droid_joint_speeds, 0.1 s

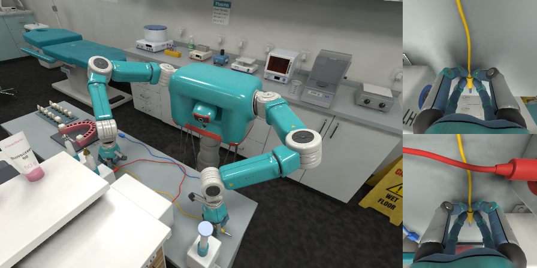R joints 99 53 -109 97 97 -70 105, 483 -271 13, 0 -20 -98, 69 -71 15, 13, tips 0 -10 122, 12 0 122, 0 16 123, -14 0 123. L joints 89 55 -94 93 90 -78 99, 502 275 12, 2 19 -98, -73 -67 -14, 11, tips 0 9 121, 11 0 121, 0 -15 122, -15 0 122. Torso joints 410. Base. Camera 860 376 695, -71 -36 -61, -49 87 5

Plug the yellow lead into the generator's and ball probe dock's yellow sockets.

[0.10, 0.08, 0.02, 0.15, -0.02, -0.07, -0.06, 1.00, 0.000, 0.014, -0.012, -0.022, 0.000, -0.016, 0.000, -0.026, -0.016, 0.025, 0.000, -0.016, 0.11, 0.04, 0.06, 0.11, 0.06, -0.13, 0.01, 1.00, 0.000, 0.000, 0.000, 0.000, 0.000, 0.000, 0.000, 0.000, 0.000, 0.000, 0.000, 0.000, 0.001, 0.000, 0.000, 0.00]
